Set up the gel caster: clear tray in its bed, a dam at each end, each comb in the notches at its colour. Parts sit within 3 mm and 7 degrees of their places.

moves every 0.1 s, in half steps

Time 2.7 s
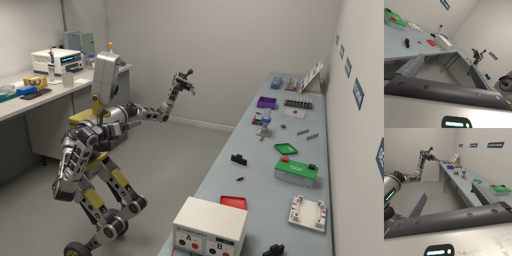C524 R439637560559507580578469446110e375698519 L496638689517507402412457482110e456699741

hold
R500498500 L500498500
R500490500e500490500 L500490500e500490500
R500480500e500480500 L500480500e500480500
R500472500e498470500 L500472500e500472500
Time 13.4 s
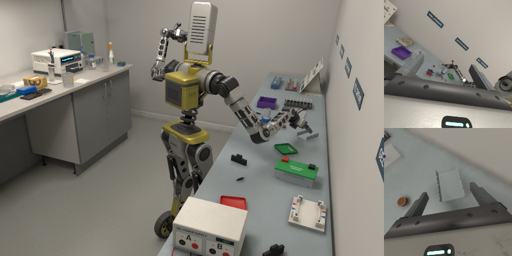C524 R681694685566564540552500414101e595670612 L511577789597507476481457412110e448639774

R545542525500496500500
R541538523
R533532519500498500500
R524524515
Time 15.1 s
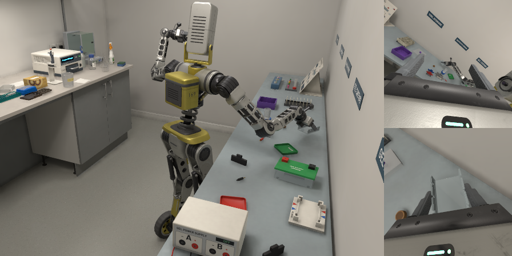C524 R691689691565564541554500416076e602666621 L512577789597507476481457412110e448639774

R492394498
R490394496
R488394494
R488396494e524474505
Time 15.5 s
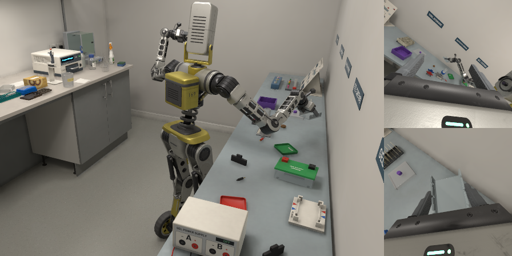C524 R688666690565564541554500416076e607660619 L512577789597507476481457412110e448639774

R488396494
R490400496
R490414496
R492436496
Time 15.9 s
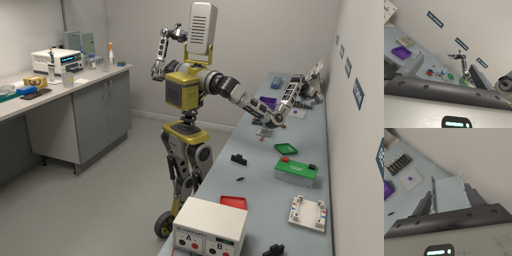C524 R686645689565564541554500416076e613653621 L511577789597507476481457412110e448639774

R496466498
R500490500
hold
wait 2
B496500502
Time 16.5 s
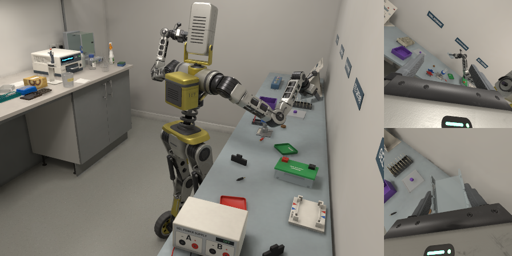C524 R686643689565564541554500416076e614651621 L512577789597507476481457412110e448639774

B490500507
B483500512
B477500516
B470499520
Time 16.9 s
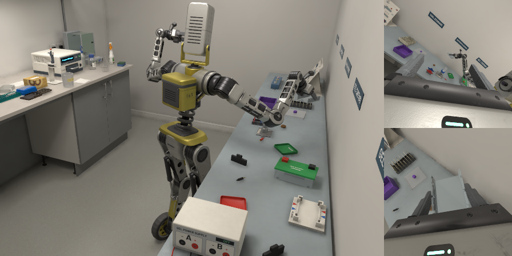C524 R680643690563564543557500418076e610651621 L502577785597507479484457411110e439639768

R498498500 B464499525
R498498500 B458499529
L496500498 B452499532
B448498536
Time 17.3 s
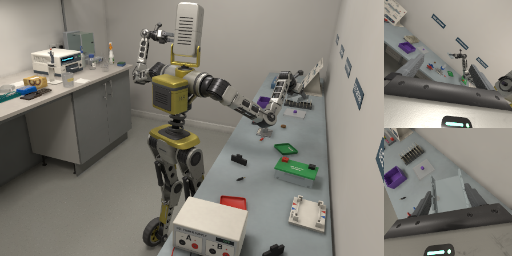C524 R663643693559564549564500423076e600651618 L478578772599507487492457410110e417639749

B444498539
B440498542
R498498500 B436497544
B433497546
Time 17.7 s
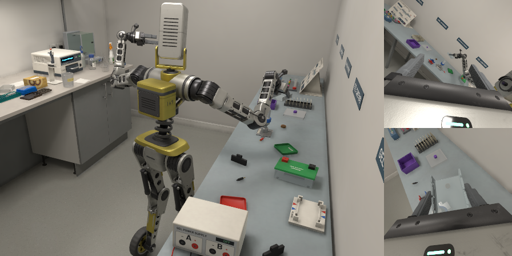C524 R639643695552564556573500432076e586651612 L445578750600507500503457410110e387639719

L500498498 B431497548
R500500500 B430497549
B429497549
B429497549
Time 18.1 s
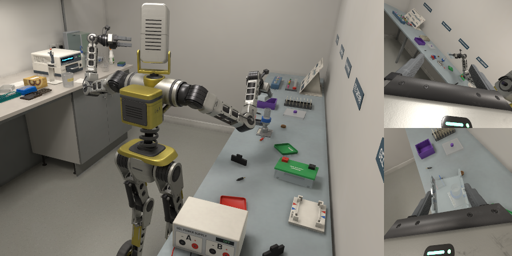C524 R613643694545564562581500442076e570651603 L414577722599507513515457411110e358639679

B429497549
B431497548
B433497546
B435497545
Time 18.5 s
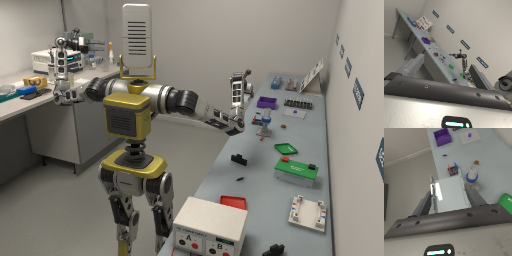C524 R582643686534564569590500456076e556651591 L380577681595507530530457415110e335639635

B438497543
B442498540
B446498537
B450498534
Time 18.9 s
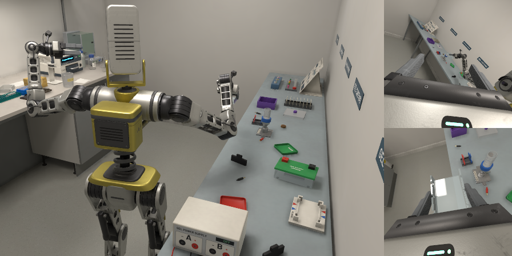C524 R559643678525564572595500468076e545651580 L360577647591507541540457419110e320639596

R502500500 B456499531
B462499527
B468499522
R502502500 B474500518
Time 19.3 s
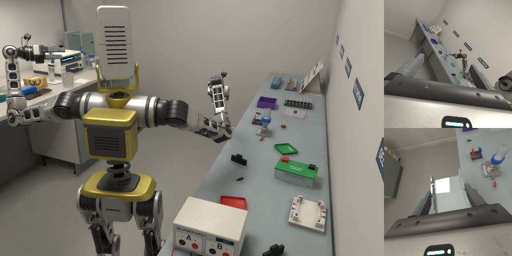C524 R546643671519564574597500475076e539651572 L350577625587507548546457423110e314639568

L504500502 B480500514
B487500509
B494500504
R502502502 B499500496
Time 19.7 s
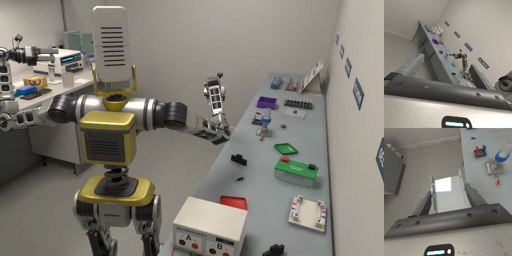C524 R540643667516564575598500479076e537651569 L346577614585507551549457424110e312639559

B502500485
B503500471
R504500498 L502500502 B504500459
B504500448
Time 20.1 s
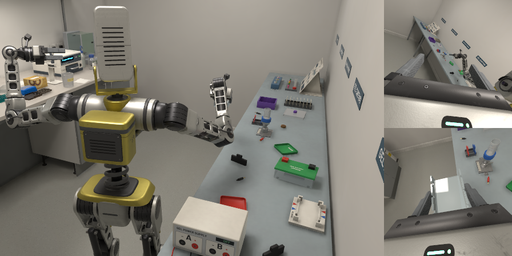C524 R552643659522564573596500471076e541651561 L354577622589507544543457421110e316639569

B505500439
B506499432
R502500498 L502500500 B506499428
B506500426
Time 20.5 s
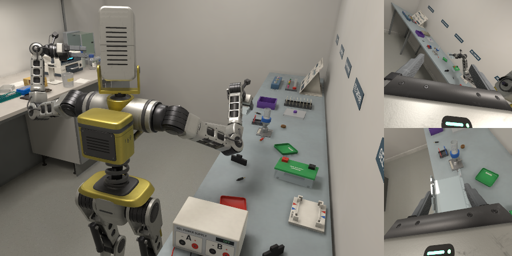C524 R579643634537564567588500452076e548651540 L378578639597507525526457414110e329639594

B507500427
L498500500 B507500431
B506499438
B504499446
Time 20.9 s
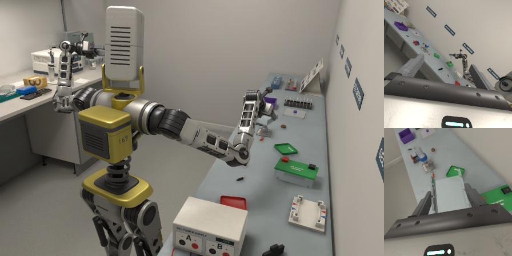C524 R601643603550564558576500435076e551651518 L405578650600507504507457410110e348639617

R498498500 B503500456
R498498502 B503500468
L496500502 B502500481
R500500504
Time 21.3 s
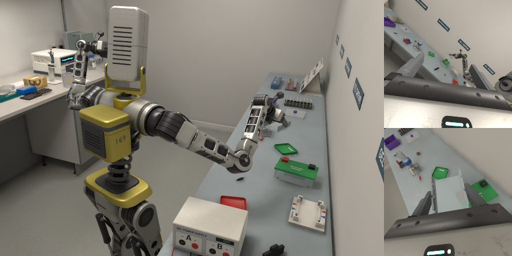C524 R609643586556564552568500427076e550651507 L419577654600507494497457410110e359639627

R498500502 L496500498
hold
hold
hold
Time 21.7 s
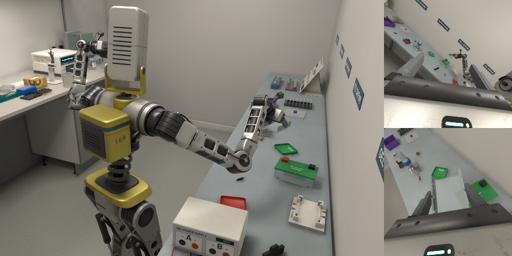C524 R608643587556564552568500427076e550651507 L418577654600507494498457410110e359639627

hold
hold
R513512478500496500500
R529528453500492498500
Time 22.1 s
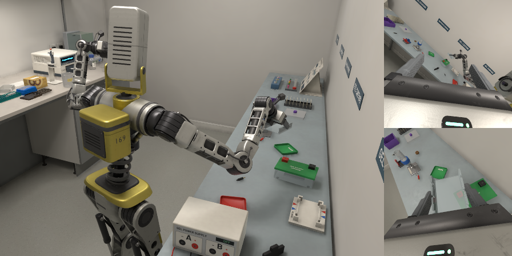C524 R610645583555564553570500428076e550651505 L418578654600507494497457410110e359639627

R540538435500490498500
R544542425498490498500
R544542421498488498500
R542544421498488498500e486504440
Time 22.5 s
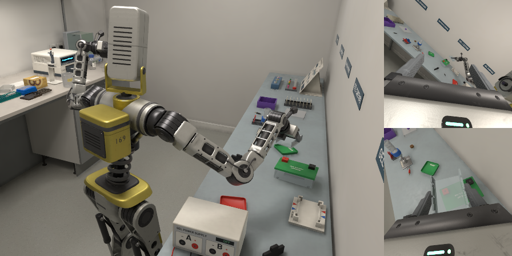C524 R620654567551564557576498435076e549652490 L419577654600507494497457410110e359639627

R538544417498488498500e485506446
R532546417498488498500
R528546415498488498500
R524544413498490498500
